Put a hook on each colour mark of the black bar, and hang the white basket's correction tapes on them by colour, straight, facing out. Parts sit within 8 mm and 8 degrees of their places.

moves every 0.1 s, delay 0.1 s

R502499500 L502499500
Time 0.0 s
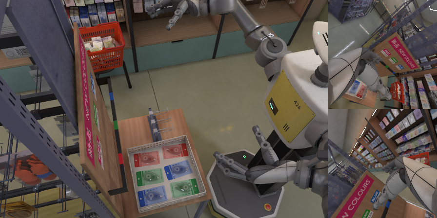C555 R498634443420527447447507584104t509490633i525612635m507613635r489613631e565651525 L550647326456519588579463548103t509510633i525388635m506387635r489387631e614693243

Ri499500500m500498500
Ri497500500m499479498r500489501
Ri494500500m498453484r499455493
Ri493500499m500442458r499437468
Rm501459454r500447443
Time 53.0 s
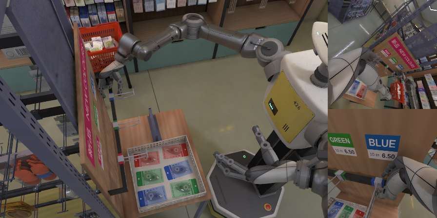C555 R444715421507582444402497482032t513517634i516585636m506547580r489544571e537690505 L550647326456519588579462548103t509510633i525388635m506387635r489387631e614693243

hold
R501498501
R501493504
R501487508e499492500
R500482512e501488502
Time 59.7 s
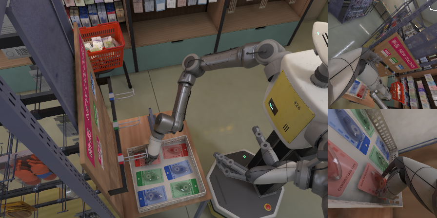C555 R479805385452588500494496400024t514523634i516579635m507547574r489544565e542733485 L550647325456519588579462548103t509510633i525388635m506387635r489387631e614693243

R510463491500501507500t500511498m500500497r500501497
R512462484499500512500t500511498m500500497r500501497
R513461479498500516500t500511498m500501497
R514460475498501519500t500511498r500501498
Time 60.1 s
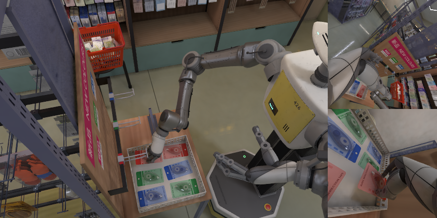C555 R483789380442582499493494400024t514523634i516579635m507547570r489545562e544736486 L550647325456519588579462548103t509510633i525388635m506387635r489387631e614693243

R515462473498501520500t500511498e509522483
R515463473497501520500t500511498m500501499r500502499e508521480
R515465474497502520500t500511498
R515468476498502520500t500511498
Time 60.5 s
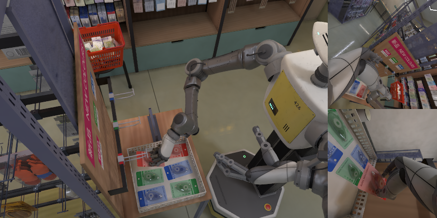C555 R488772369422562498494489401025t514523634i516579635m507548568r489547560e548745478 L550647325456518588579462548103t509510633i525388635m506387635r489387631e614693243

R515471478498501520500t500511498
R515473481497501520500t500511498
R515475483496501520500t500511498
R514478485496500520500t500511498e511514485
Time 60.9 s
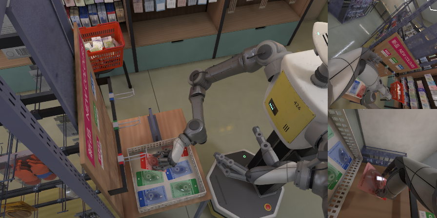C555 R493759359407538498495484401025t514523634i516579635m507549568r489547560e553753469 L550647325456519588579462548103t509510633i525388635m506387635r489387631e614693243

R512480487497498520500t500511498
R511481488497497520500t500511498
R509482487497497520500t500511498
R507482487497496519500t500511498
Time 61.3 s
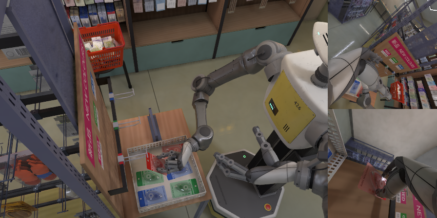C555 R498749353401509495503479402025t514523634i516579635m507549568r489547560e556757465 L550647325456519588579462548103t509510633i525388635m506387635r489387631e614693243

R506482488497496519500t500511498e493495494
R505482488497496519500t500511498
R502483489498496519500t500511498
R500485490498496519500t500511498
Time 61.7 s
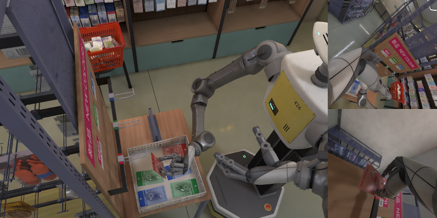C555 R500740347402481490515477404025t514523634i516579635m507549568r489547560e553754462 L550647325456519588579462548103t509510633i525388635m506387635r489387631e614693243

R498487493497496518500t500511498
R497489495498497516500t500511498
R497492498498498512500t500511498
R498496500499499507500t500511498
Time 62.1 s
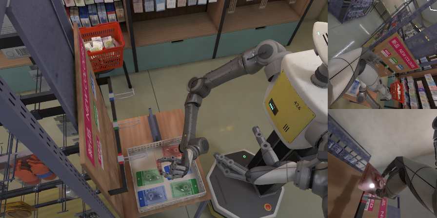C555 R499734343411457486524480405025t514523634i516579635m507549568r489547560e546748460 L550647325456519588579462548103t509510633i525388635m506387635r489387631e614693243

R499498501t500511498
R500499502500500501500t500511498
Rt500511498
Rt500511498
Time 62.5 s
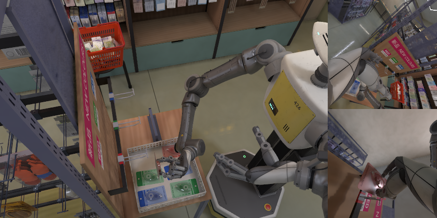C555 R498734343413453486526480406025t514523634i516579635m507549568r489547560e545748460 L550647325456519588579462548103t509510633i525388635m506387635r489387631e614693243

R500499502t500511498
R496498506t500511498
R491498512499500500500t500511498
R487499517t499511498
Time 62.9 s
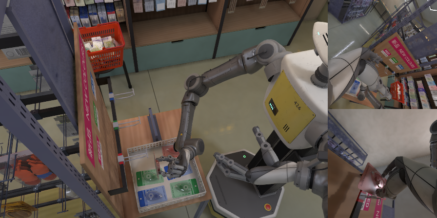C555 R496734346413453486526480406025t514523634i516579635m507549568r489547560e544746462 L550647325456518588579462548103t509510633i525388635m506387635r489387631e614693243

R485499518499499501500t499511498
R485499513t499511498
R487500506t499511498
R490501501t499511498
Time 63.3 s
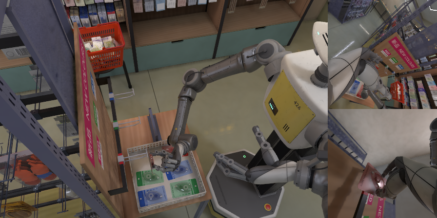C555 R490734351413452486527479406025t514523634i516579635m507549568r489547560e542743465 L550647326456519588579462548103t509510633i525388635m506387635r489387631e614693243

R492502500t499511498
R494502500t499511498
R495502500t499511498
Rt499511498
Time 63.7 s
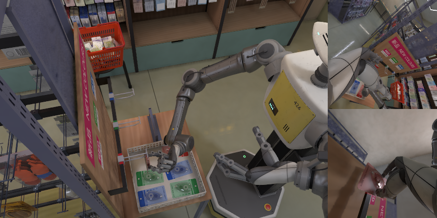C555 R486735350413452486527479406025t514523634i516579635m507549568r489547560e541742464 L550647325456518588579462548103t509510633i525388635m506387635r489387631e614693243

R500499501500500499500t499511498
Rt499511498
Rt499511498
Rt499511498
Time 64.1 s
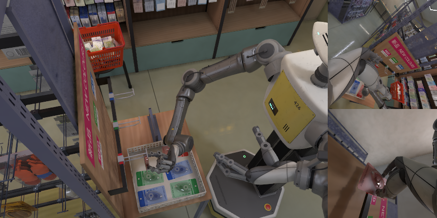C555 R486735350413453486527479406025t514523634i516579635m507549568r489547560e541742464 L550647325456518588579462548103t509510633i525388635m506387635r489387631e614693243

R497501501t499511498
R492503500t499511498
R487503498t499511498
R484501497501499502500t499511498
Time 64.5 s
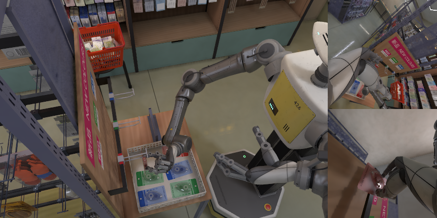C555 R483737349413453486527479406025t514523634i516579635m507549568r489547560e540741462 L550647325456519588579462548103t509510633i525388635m506387635r489387631e614693243

R481500497501499503500t499511498
R481501498501500503500t499511498
R484500498501501503500t499511498
R488500499500500503500t499511498
